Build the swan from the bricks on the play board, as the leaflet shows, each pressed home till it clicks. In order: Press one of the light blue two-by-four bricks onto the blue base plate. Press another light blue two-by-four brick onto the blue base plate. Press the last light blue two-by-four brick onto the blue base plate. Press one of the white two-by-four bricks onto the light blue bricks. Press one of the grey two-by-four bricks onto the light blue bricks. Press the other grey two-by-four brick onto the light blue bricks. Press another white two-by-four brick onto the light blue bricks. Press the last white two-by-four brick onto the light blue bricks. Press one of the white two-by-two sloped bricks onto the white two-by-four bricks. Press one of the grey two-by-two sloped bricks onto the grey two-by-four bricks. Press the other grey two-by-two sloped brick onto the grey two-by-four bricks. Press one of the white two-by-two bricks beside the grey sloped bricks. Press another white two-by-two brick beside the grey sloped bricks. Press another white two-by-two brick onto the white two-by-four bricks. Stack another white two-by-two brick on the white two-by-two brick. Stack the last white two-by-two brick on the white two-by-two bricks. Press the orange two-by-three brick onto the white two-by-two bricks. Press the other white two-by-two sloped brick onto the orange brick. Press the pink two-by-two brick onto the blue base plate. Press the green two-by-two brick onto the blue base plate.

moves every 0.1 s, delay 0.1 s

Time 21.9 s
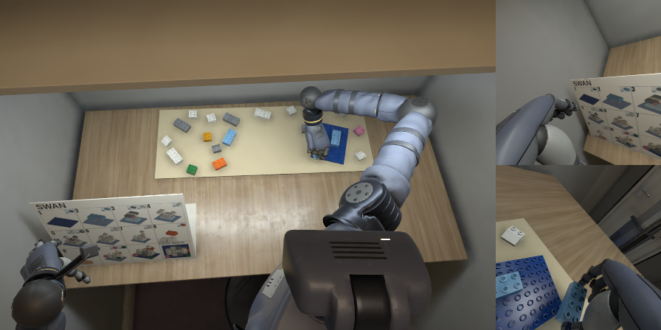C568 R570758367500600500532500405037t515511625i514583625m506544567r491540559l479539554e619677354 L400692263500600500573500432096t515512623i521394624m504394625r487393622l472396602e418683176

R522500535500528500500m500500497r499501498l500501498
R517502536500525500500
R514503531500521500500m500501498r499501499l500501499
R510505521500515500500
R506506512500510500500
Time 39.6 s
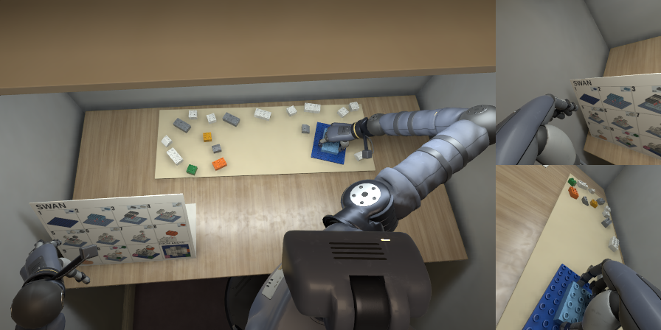C568 R585768373501600501403500524039t516510624i517582625m506545563r490543556l478542551e638656334 L399692263500600500573500432096t515512623i521394624m504394625r487393622l472396602e418683176

R500499500t500498500i501502500
Rt500497500i501503500
Rt500497500i500504500
R500498500t499494500i499508501m500499505r500498503l501498502
R500490500t499496500i498505500m500499506r500499503l500499503
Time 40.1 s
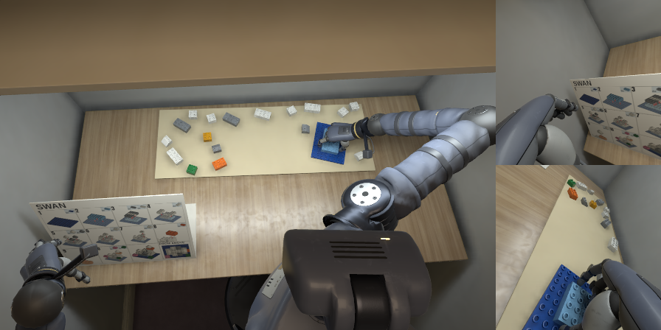C568 R585767373500600501403499524046t516505624i517587625m506545563r490543556l478542551e639656333 L399692264500600500573500432096t515512623i521394624m504394625r487393622l472396602e418683176

R499482501t499498500m500500506r500498506l501498505
R489481508504499499500t499501500m500500506r500499504
R477484516507498498500t500498500i500503500m500500505l500500502
R465491524509498498500r500500502l500500502
R460497531511498498500m500500502r500500502
